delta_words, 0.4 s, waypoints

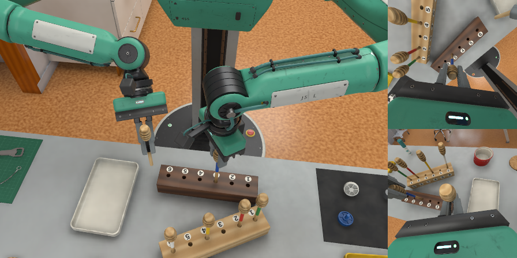R -104 623 419, 15 71 -69, -98 0 -21, 7. L 53 630 402, 0 100 2, -44 -1 90, 24. Camera 786, 0 80 61, 100 0 0

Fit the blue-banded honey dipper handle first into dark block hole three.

R right 0 close 7 L down 11 close 24
